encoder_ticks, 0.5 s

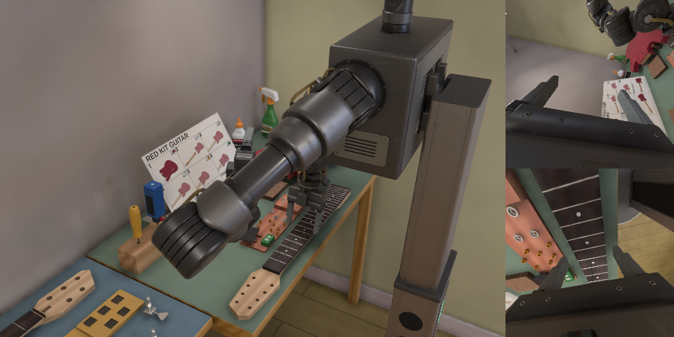R joints 51 17 -106 112 -57 -45 81, 268 -41 54, 0 26 -97, -100 1 0, 82. L joints 40 64 -99 135 27 10 -54, 356 121 365, 40 -91 8, 6 -6 -100, 110. Torso joints 936. Base. Camera -230 1084 951, 45 -75 -49, -86 -51 -1
2624,2245,846,3319,1395,1541,2967,82,2508,2774,916,3579,2353,2156,1436,110,936,0,0,2048

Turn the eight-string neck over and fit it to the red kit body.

2587,2238,841,3249,1465,1543,2876,82,2508,2774,916,3578,2353,2157,1436,110,936,0,0,2048
